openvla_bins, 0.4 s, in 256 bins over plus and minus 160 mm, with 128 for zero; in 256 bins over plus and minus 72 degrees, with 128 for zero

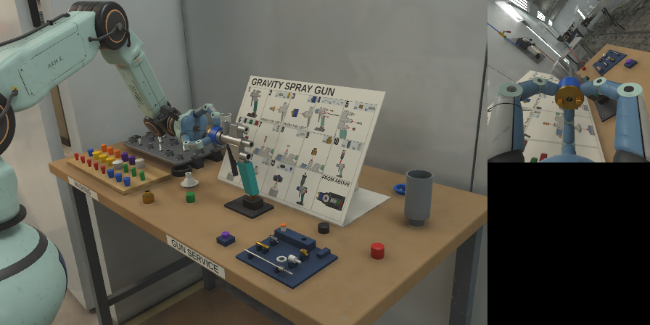R -63 -67 1103, 67 21 -71, -9 97 21, 36, tips 0 -25 132, 23 14 132, -22 13 132. Base. Camera 1268, -7 -93 -35

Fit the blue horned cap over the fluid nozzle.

128 128 128 67 109 191 36 128 128 128 128 128 128 128 128 128 128 128 128
